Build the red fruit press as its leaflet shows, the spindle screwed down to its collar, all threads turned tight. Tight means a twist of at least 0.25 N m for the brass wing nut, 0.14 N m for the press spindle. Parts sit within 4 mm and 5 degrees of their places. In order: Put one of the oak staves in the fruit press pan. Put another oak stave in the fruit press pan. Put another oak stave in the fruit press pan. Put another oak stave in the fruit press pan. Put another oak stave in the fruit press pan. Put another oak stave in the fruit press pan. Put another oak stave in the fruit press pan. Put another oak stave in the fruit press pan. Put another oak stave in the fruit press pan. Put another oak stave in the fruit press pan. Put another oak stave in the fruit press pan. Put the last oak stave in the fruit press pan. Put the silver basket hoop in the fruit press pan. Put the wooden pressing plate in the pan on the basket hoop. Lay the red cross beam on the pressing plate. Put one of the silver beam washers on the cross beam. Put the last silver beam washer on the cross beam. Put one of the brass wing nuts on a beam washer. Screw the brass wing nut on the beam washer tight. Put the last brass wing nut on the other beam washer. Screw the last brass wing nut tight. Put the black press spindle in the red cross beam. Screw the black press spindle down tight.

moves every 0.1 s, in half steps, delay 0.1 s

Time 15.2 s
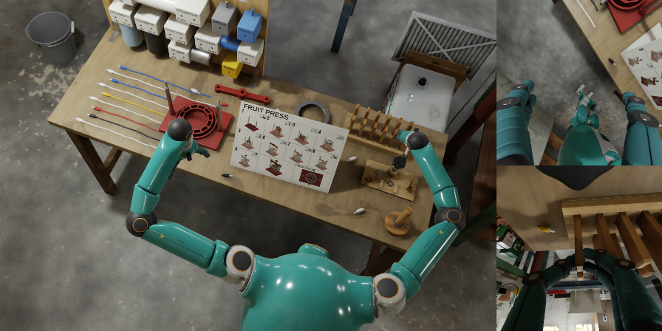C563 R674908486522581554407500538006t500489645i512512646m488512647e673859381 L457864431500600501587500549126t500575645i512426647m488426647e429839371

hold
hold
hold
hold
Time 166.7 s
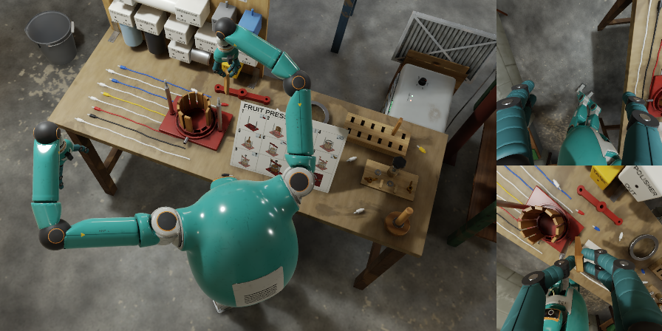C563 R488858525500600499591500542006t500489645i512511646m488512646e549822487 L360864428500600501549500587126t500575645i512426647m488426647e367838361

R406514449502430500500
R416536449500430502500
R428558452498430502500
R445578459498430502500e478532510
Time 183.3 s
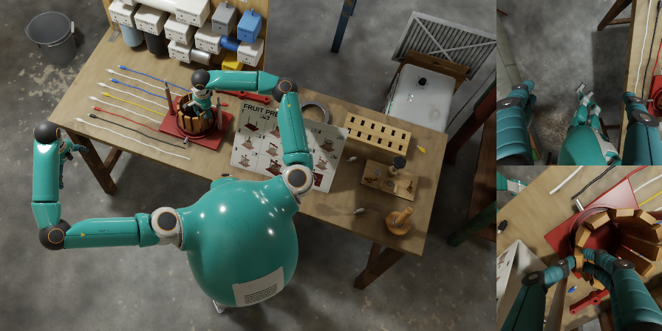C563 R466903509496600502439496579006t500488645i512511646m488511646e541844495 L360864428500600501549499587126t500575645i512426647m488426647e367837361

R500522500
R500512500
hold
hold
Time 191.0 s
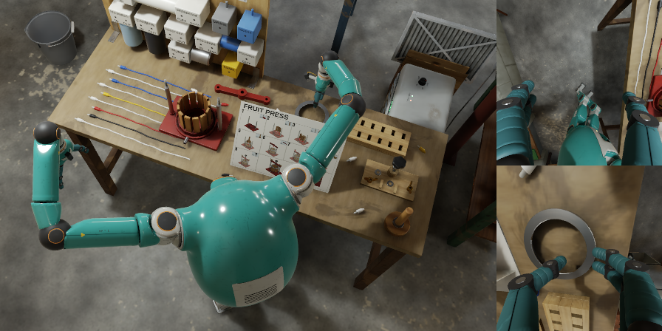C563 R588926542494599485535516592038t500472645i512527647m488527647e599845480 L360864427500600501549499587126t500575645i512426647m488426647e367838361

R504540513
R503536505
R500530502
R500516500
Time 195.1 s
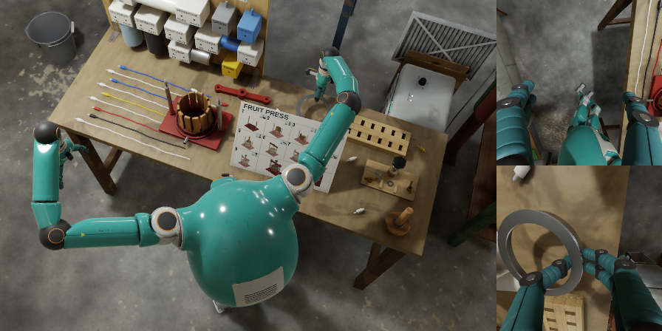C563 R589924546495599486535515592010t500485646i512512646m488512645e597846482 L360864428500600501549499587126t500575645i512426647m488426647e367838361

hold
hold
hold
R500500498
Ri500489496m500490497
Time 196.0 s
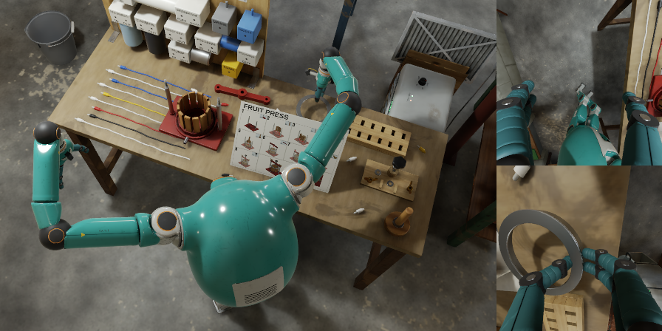C563 R589924545495599486536515592010t500485646i512512646m488512646e597845482 L360864428500600501549499587126t500575645i512426647m488426647e367838361

R467438494498530502500
R453418491498540502500
R447408490498546502500
R443406487496548501500
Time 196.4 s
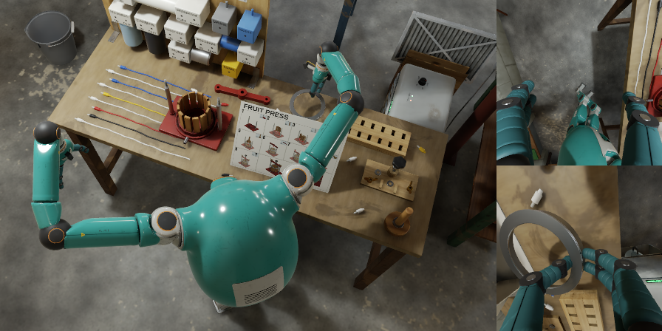C563 R582912544491599487554516583010t500485646i512512646m488512646e598840480 L360864428500600501549499587126t500575645i512426647m488426647e367838361

R443408487496548501500e496460481
R442408485498548502500
R436410482498550502500
R434416481498550502500
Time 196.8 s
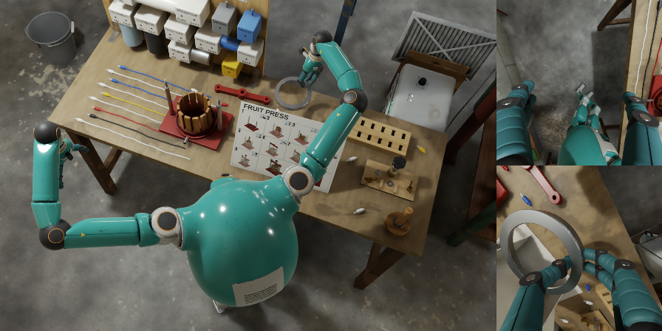C563 R568890541485599491582517554010t500485646i512512646m488512646e598830475 L360864428500600501549499587126t500575645i512426647m488426647e367837361

R431418479498548502500
R426424474498548502500
R420434469498550502500e487464485
R413444463500550502500e485462485
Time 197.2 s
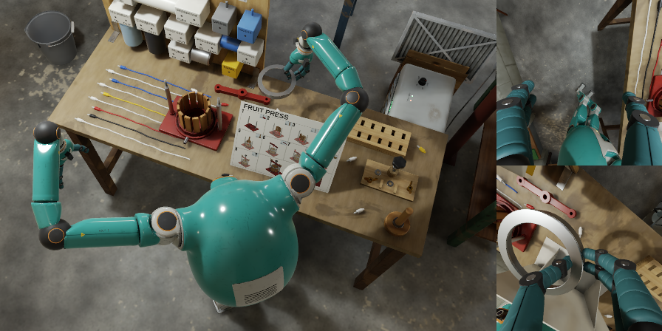C563 R552873536482598496596518520010t500485646i512512646m488512646e596823472 L360864428500600501549500587126t500575645i512426647m488426647e367837361

R410456460500550502500t500517492i500490497
R406466458500550502500e482480499
R404474459500548502500e475480501
R402480461500548502500e463470501
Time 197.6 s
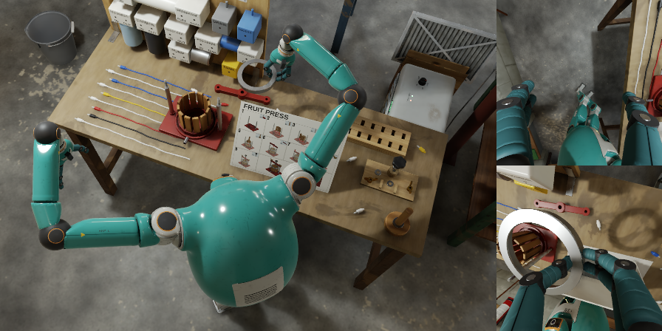C563 R531864527482598504597519484010t500485646i512512646m488512646e591817471 L360864428500600501549500587126t500575645i512426647m488426647e367838361

R399480464501550504500e451462501
R398478468502550502500e440462503
R397482474502550502500e433472512
R394484478502550502500
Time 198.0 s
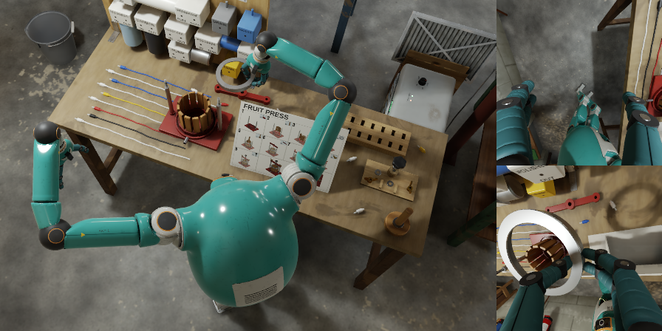C563 R509860520484598511584519450010t500485646i512512646m488512646e577809472 L360864427500600501549500587126t500575645i512426647m488426647e367837361

R396494480502550502500
R396506478502550502500
R399520475504548503500
R403532473504548503500
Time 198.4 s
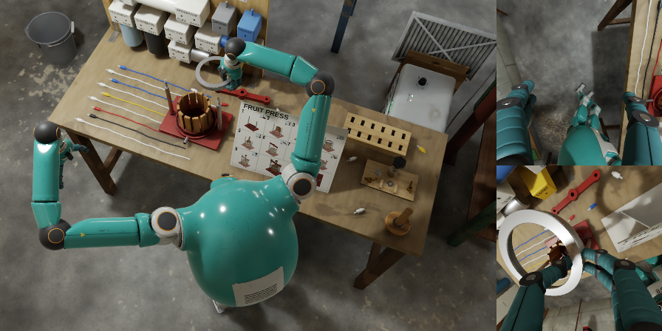C563 R486860515488598517560521423010t500485646i512512646m488512646e557804473 L360864428500600500549500587126t500575645i512426647m488426647e367837360

R410548471504550501500e403488486
R416560470502550500500e402494481
R424568469504548501500e407506486
R434574473504548501500e411514487
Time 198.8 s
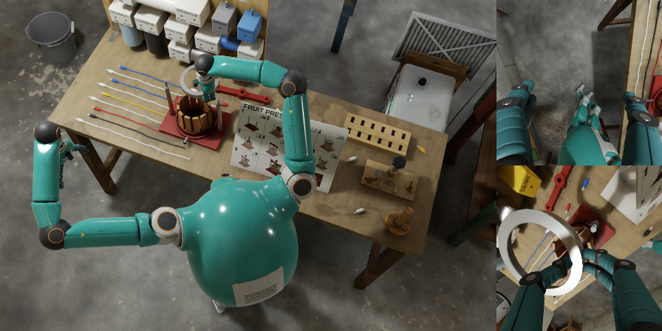C563 R468870510494598521532521408010t500485646i512512646m488512646e540803470 L360864428500600501549500587126t500575645i512426647m488426647e367838361

R445582477504548501500
R457584482504544501500
R474568489502534500500
R491550494502522500500
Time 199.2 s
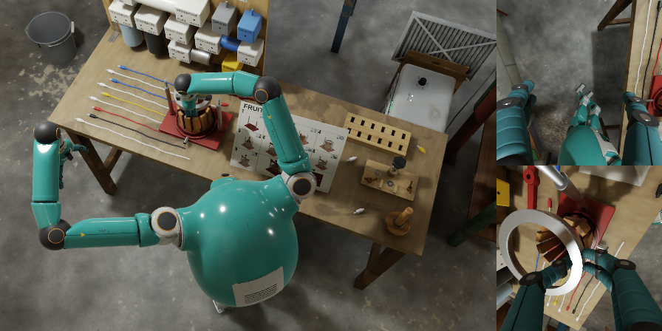C563 R455888505502597523498523403010t500485646i512512646m488512646e521808468 L360864428500600501549499587126t500575645i512426647m488426647e367838361

R498524498502510502500
hold
R500498500502500500500
hold
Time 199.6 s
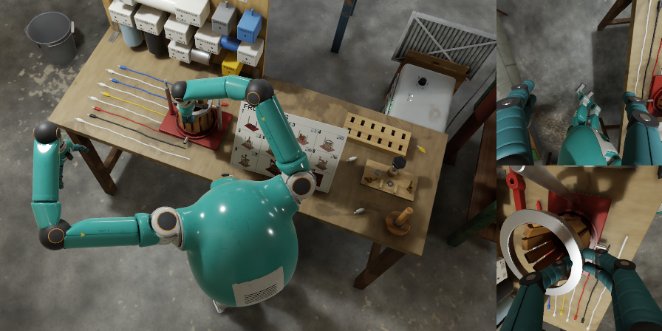C563 R454895504504597523488523403010t500485646i512512646m488512646e517810468 L360864428500600501549499587126t500575645i512426647m488426647e367838361

R500500500
R498506498
R497514495500500500500
R497516495
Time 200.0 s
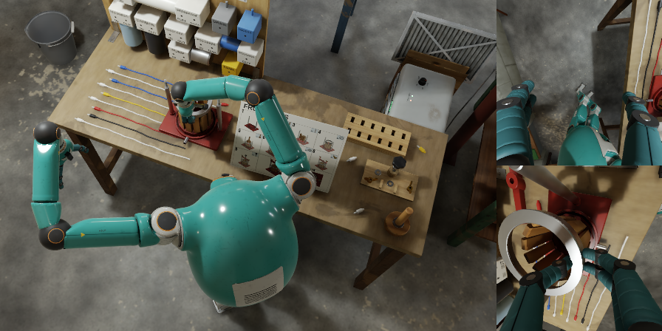C563 R454896504504597523488523403010t500485646i512512646m488512646e516811469 L360864428500600501549499587126t500575645i512426647m488426647e367838361

R496512497500500500500
R498510500498500500500
R500510502
R502508502494500501500
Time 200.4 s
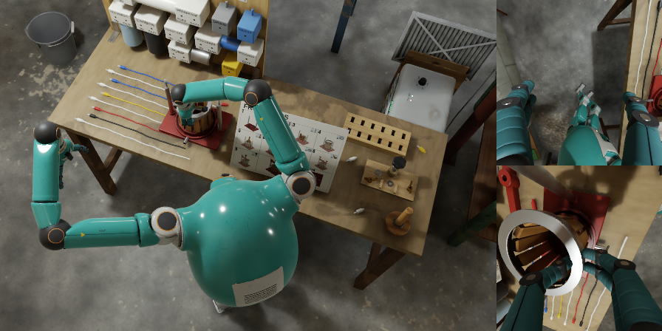C563 R453899503504598521488521403010t500485646i512512646m488512646e516813470 L360864428500600501549499587126t500575645i512426647m488426647e367838361

R502506502491500502500
hold
R500500500500500500500
hold
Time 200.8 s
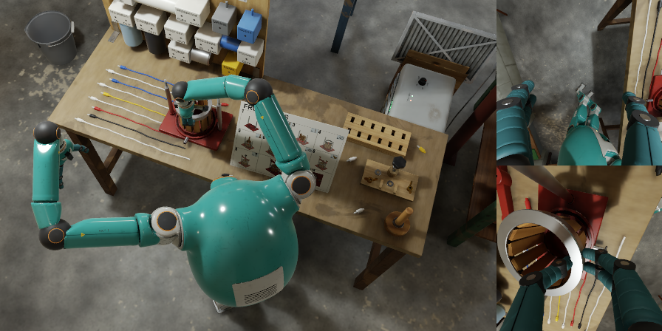C563 R453901504503599516488517402010t500485646i512512646m488512646e517814472 L360864428500600501549499587126t500575645i512426647m488426647e367838361

hold
R500500500500500500500t500513494i500492497m500493497
Rt500505498i500497499m500498499
Rt500499500i500501500m500501500
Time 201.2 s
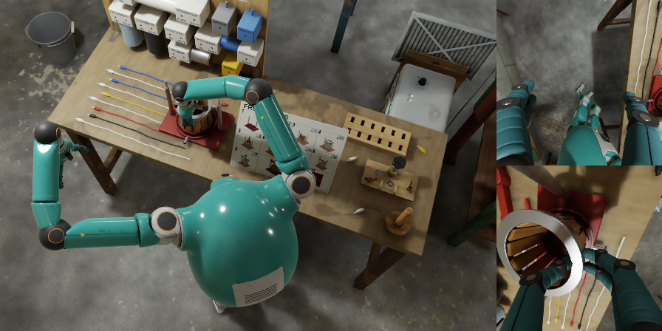C563 R453901504503599516488516402010t500485646i512512646m488512646e517815472 L360864428500600501549499587126t500575645i512426647m488426647e367838361

Rt500498500i500502500m500502500
Rt500497500i500503500m500503500
Rt500496500i500504500m500504500
Rt500491500i500511500m500510500
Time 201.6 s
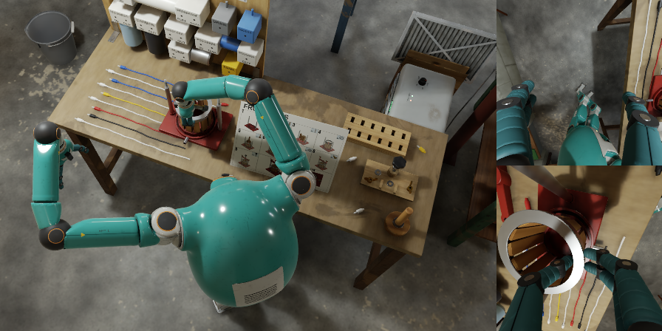C563 R453901504503599516488517402017t500481646i512515647m488516646e517814472 L360864427500600501549499587126t500575645i512426647m488426647e367838361

hold
hold
hold
R500496500
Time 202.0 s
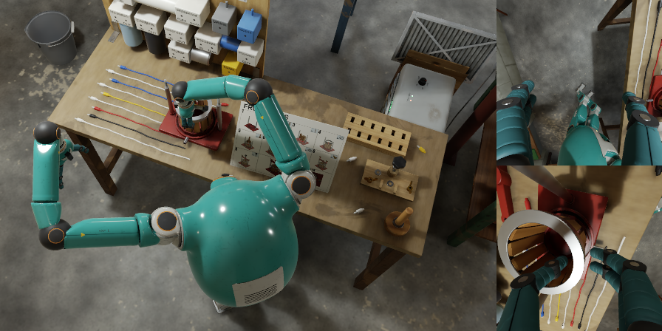C563 R453901504503599516488517402033t500474646i512524647m488524646e517814472 L360864428500600501549499587126t500575645i512426647m488426647e367838361

R498476500
R500454500500498500500t500497500i500504500m500504501
R514432501498482500500t500492500i500508500m500509501
R530420502496466499500m500508500
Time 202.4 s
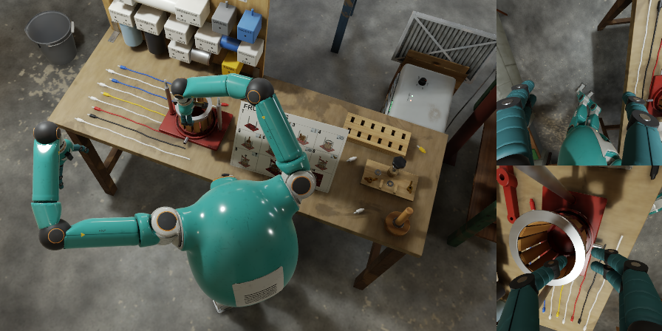C563 R454894503503599516490516402037t500472646i512527647m488526647e518813471 L360864428500600501549499587126t500575645i512426647m488426647e367838361

R553416502496458501500
R571420503498454502500
R582428506498452500500
R586436506496452499500e600480499
